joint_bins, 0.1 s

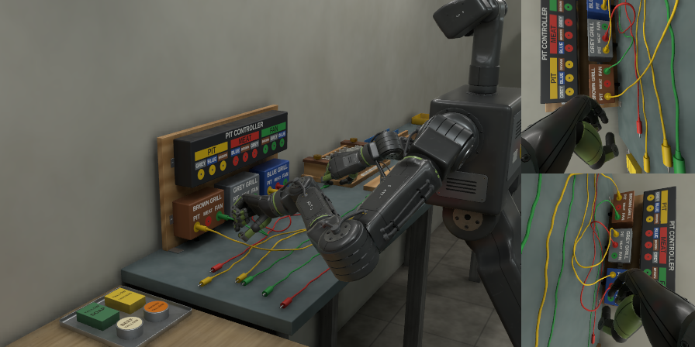R joints 34 43 -54 133 3 -85 5, 460 -183 109, 51 -51 -70, 72 69 2, 9, tips 17 30 107, 18 64 108, 7 44 74, -10 40 66, -21 39 59. L joints 24 59 -42 125 4 -59 9, 504 293 98, 55 51 -66, -75 65 -12, 8, tips 18 -30 106, 18 -64 108, 6 -43 74, -10 -40 66, -21 -39 59. Torso joints 468. Base. Camera -276 1438 653, 50 -82 -28, -85 -52 0

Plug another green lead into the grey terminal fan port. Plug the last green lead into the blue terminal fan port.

117 141 135 134 125 126 139 24 128 128 128 128 128 128 128 128 128 128 128 128 128 128 128 123 125 129 131 117 112 137 23 128 128 128 128 128 128 128 128 128 128 128 128 128 128 128 128 128 128 128
